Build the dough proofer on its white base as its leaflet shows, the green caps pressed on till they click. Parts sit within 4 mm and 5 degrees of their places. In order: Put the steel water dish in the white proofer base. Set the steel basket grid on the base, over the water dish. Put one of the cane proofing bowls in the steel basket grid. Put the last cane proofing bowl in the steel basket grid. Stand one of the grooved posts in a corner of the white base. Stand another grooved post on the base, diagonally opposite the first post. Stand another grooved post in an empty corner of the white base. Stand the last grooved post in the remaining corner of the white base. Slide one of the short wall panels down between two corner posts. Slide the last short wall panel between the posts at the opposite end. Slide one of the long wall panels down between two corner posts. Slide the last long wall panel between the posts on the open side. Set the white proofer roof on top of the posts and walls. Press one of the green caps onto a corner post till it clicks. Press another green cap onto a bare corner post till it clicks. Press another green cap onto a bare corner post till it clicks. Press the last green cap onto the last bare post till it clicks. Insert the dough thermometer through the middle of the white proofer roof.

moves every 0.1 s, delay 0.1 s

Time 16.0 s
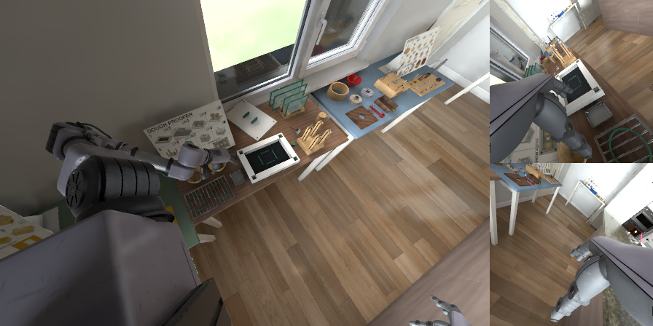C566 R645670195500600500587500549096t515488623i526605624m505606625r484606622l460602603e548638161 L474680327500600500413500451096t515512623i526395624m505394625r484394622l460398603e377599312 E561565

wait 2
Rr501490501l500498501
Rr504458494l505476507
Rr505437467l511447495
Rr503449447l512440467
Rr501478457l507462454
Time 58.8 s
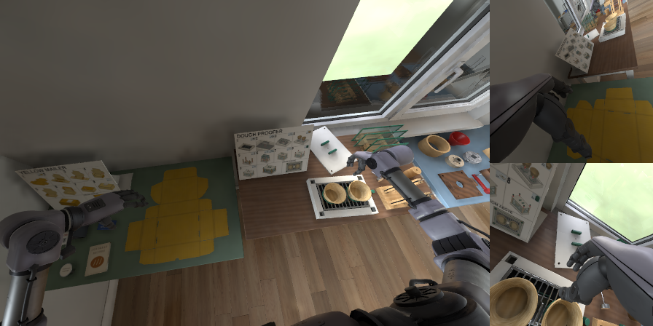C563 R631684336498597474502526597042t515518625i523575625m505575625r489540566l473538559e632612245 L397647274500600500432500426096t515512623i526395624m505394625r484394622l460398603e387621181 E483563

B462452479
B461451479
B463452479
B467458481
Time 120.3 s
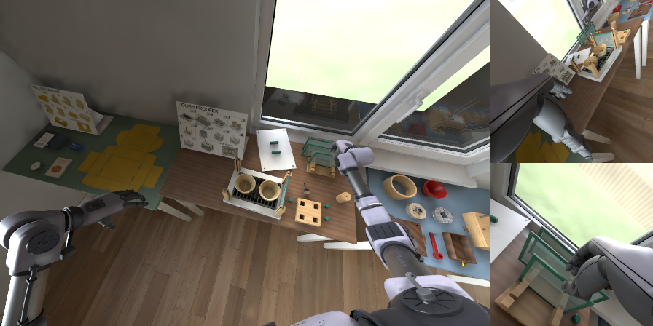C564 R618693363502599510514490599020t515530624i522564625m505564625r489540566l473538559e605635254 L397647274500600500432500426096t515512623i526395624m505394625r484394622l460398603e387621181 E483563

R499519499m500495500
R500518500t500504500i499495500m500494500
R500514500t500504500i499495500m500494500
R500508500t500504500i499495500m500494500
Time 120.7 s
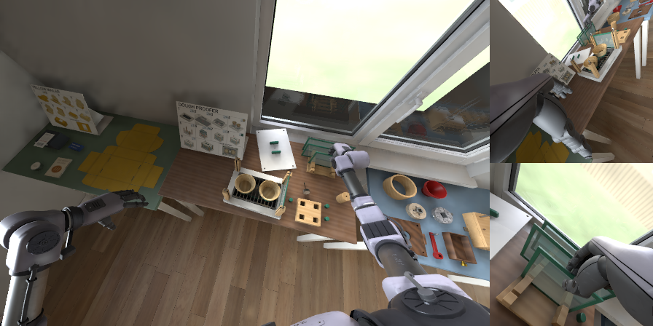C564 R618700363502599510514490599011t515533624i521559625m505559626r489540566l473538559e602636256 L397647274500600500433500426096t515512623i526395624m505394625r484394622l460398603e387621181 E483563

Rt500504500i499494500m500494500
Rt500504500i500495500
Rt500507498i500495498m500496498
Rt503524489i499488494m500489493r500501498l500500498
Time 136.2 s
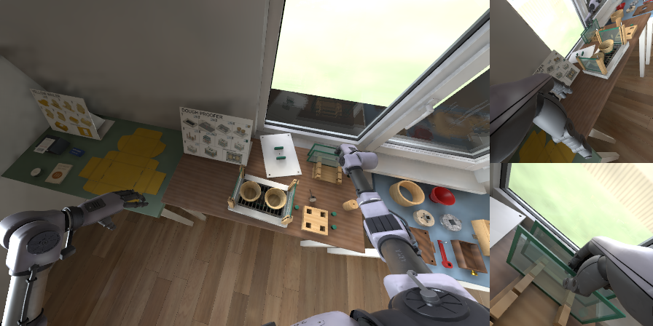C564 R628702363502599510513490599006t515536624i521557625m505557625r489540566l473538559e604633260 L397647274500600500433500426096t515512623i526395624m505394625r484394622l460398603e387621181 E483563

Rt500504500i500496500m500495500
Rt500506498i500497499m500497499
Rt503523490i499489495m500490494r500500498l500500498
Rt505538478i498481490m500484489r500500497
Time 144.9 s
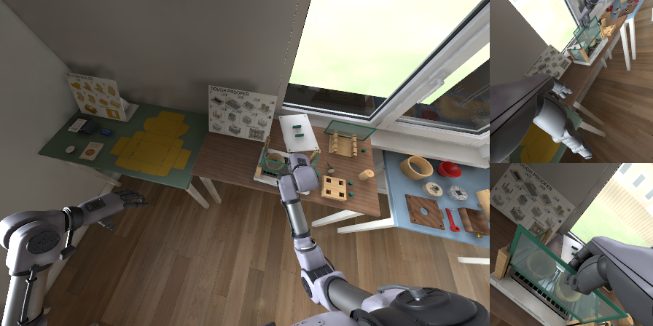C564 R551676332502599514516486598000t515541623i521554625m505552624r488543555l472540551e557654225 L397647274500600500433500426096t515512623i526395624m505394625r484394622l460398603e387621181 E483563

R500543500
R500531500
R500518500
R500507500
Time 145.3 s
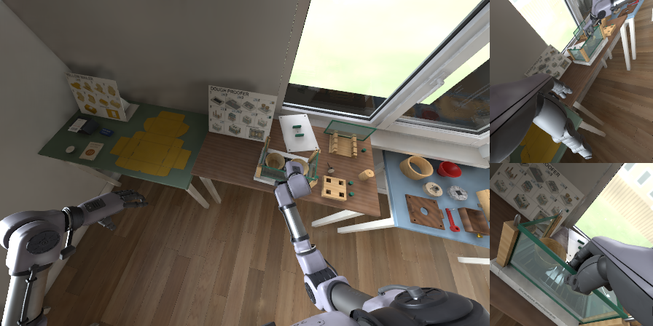C564 R551693332503599514515486598000t515541623i521554625m505552624r488543555l472540551e559654222 L397647274500600500433500426096t515512623i526395624m505394625r484394622l460398603e387621181 E483563

Ri498475486
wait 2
Rt503521491i499487494m500490494
Rt500501500i500499500m500499500
R500500500t500499500i500501500m500501500
hold
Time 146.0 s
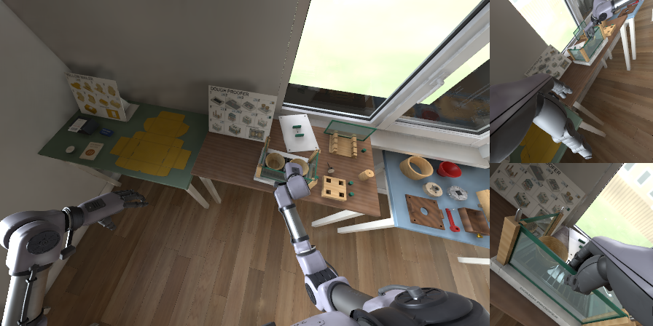C564 R551695332503599514515486598000t515540624i521555625m505553625r488543555l472540551e559654222 L397647274500600500433500426096t515512623i526395624m505394625r484394622l460398603e387621181 E483563

R500500500t500500499i500501499m500501499
R500496500
R500482500t500496500i500505500m500505500
R503468501t500491500i501510500m500509500r500498505l500499504
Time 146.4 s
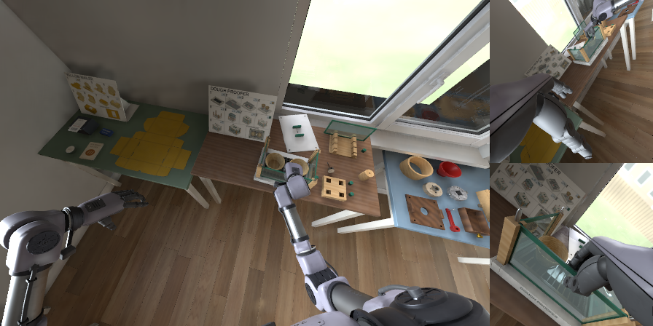C564 R551694332503599514515486598003t515538623i521557625m505555624r488543555l472540551e559654222 L397647274500600500433500426096t515512623i526395624m505394625r484394622l460398603e387621181 E483563

R519467505t500491501i501508501m500509501r500499505
R540475509t500495501i500503501m500505501r500499505l500499504
R558488512499500500500r500499505l500499504
R567498514i500499500r500499505l500499504
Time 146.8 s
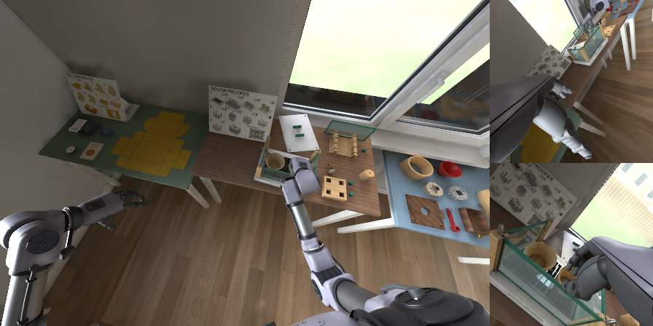C564 R559682334503599514515485598020t515529624i522565626m505564625r488542560l473539555e568654225 L397647274500600500433500426096t515512623i526395624m505394625r484394622l460398603e387621181 E483563

R569504515499500501500r500499504l500499503
R570504515r500499502
R570504515499500500500
R564505513
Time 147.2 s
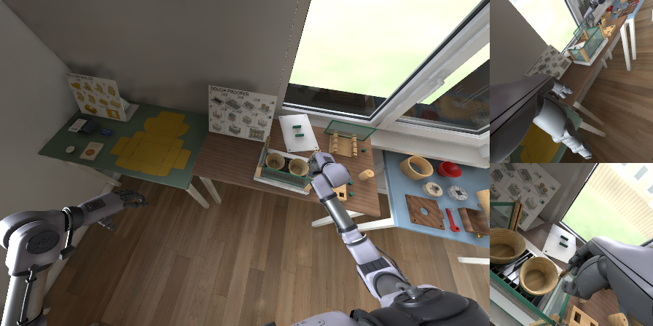C564 R587683340502599513515487598020t515530624i522564626m505564625r489540566l473538559e602643231 L397647274500600500433500426096t515512623i526395624m505394625r484394622l460398603e387621181 E483563

R546513510
R525520505500500500500
R507517501
hold
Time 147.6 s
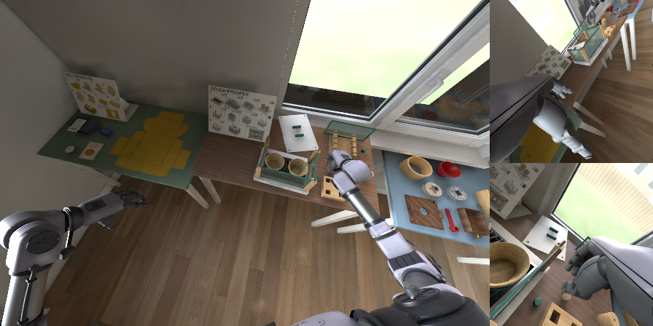C564 R606688344501599512515488598020t515530624i522564626m505564625r489540566l473538559e615634234 L397647274500600500433500426096t515512623i526395624m505394625r484394622l460398603e387621181 E483563

hold
hold
hold
hold
B503498500
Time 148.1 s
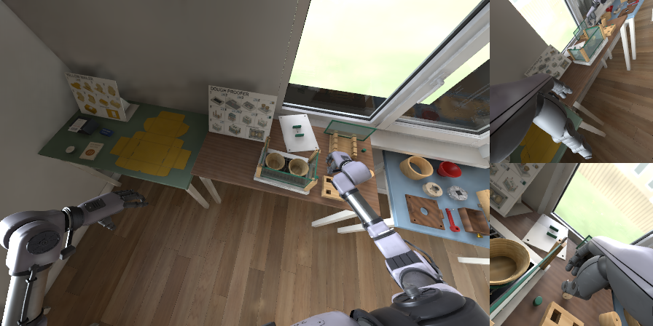C564 R607689344502599512515488598020t515530624i522564626m505564625r489540566l473538559e614635234 L397647274500600500433500426096t515512623i526395624m505394625r484394622l460398603e387621181 E483563

B509493500
B519485500
B529477500
B539470500
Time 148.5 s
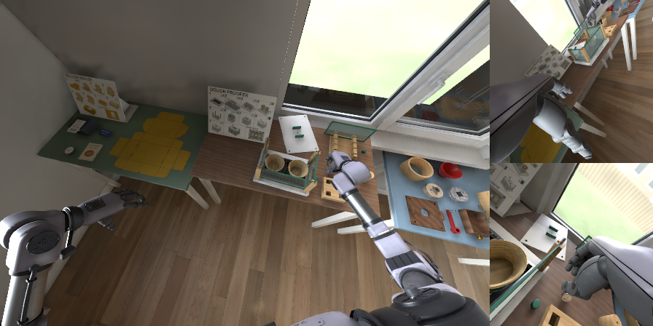C564 R607690344502599512515488598020t515530624i522564626m505564625r489540566l473538559e614635234 L397647274500600500433500426096t515512623i526395624m505394625r484394622l460398603e387621181 E483563

B546465500
B550462501
B554460501
B554459500
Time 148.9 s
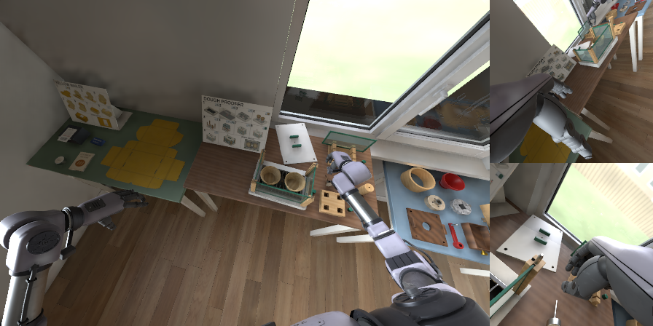C564 R607689344502599512515488598020t515530624i522564626m505564625r489540566l473538559e614635234 L397647274500600500433500426096t515512623i526395624m505394625r484394622l460398603e387621181 E483563

B552460500
B549463500
B542468500
R499501499 B535474500
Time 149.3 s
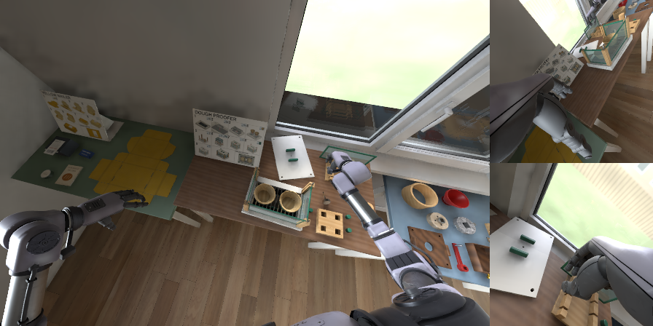C563 R607689345502599512515488598020t515530624i522564626m505564625r489540566l473538559e614635234 L397647274500600500433500426096t515512623i526395624m505394625r484394622l460398603e387621181 E483563

B526480500
B516488500
hold
hold
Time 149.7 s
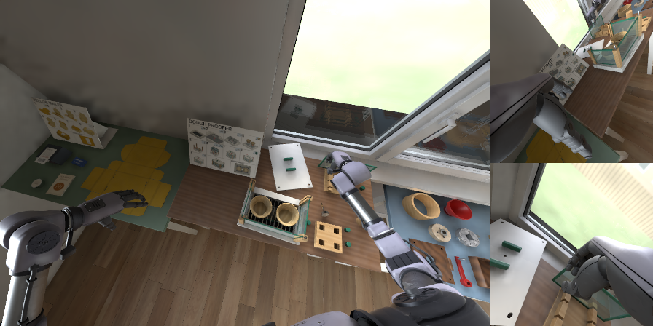C563 R607689345502599512515488598020t515530624i522564626m505564625r489540566l473538559e614635234 L397647274500600500432500426096t515512623i526395624m505394625r484394622l460398603e387621180 E483563

hold
hold
hold
hold
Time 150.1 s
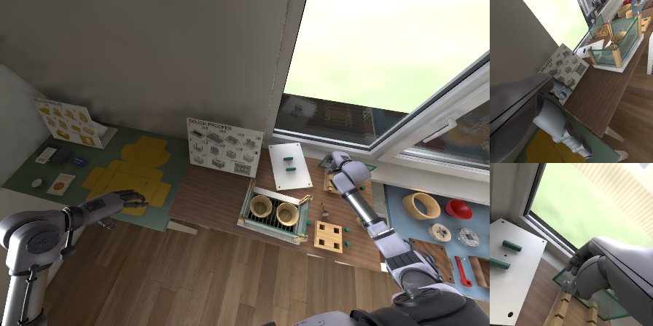C564 R607689345502599512515488598020t515530624i522564626m505564625r489540566l473538559e614635234 L397647274500600500433500426096t515512623i526395624m505394625r484394622l460398603e387621181 E483563

R505491501
R514483504
R533487509
R548497512499499500500
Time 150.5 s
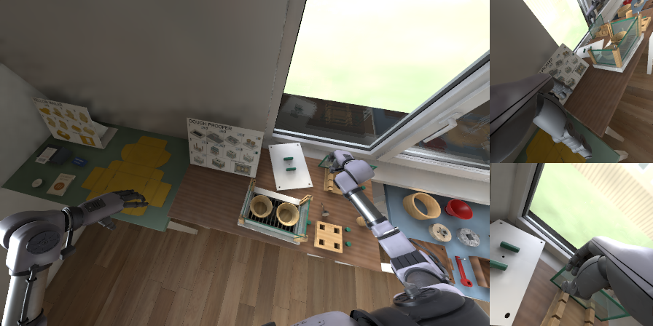C564 R609686345502599512515488598020t515530624i522564626m505564625r489540566l473538559e618632235 L397647274500600500433500426096t515512623i526395624m505394625r484394622l460398603e387621181 E483563

R557502514
R558503515
R557505514499500500500
R549507512
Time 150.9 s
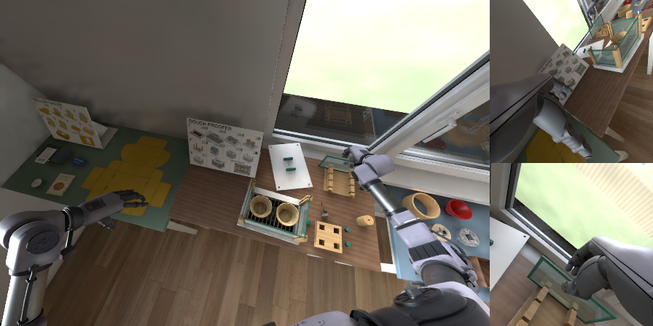C564 R631686351501599511514489598020t515530624i522564626m505564625r489540566l473538559e624623241 L397647274500600500433500426096t515512623i526395624m505394625r484394622l460398603e387621181 E483563

R531514508
R512521503
R501517500
R499507500
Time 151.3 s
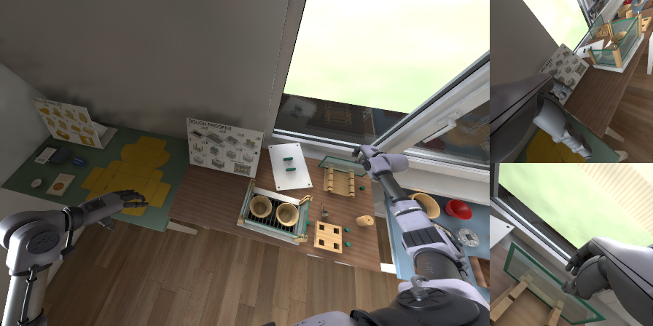C564 R645691354501599510513490599020t515530624i522564626m505564625r489540566l473538559e621623250 L397647274500600500433500426096t515512623i526395624m505394625r484394622l460398603e387621181 E483563

hold
hold
hold
hold
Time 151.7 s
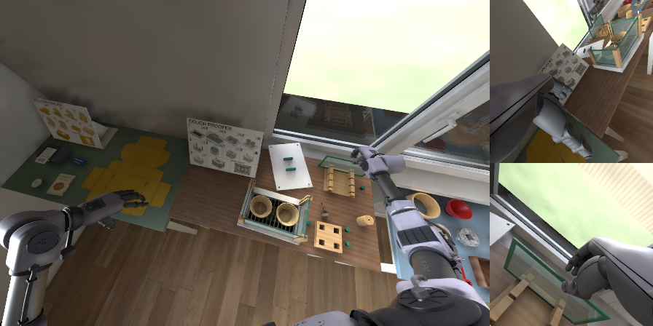C564 R645693354502599510514490599020t515530624i522564626m505564625r489540566l473538559e620624250 L397647274500600500433500426096t515512623i526395624m505394625r484394622l460398603e387621181 E483563

R499500499
R499501499
hold
hold
hold
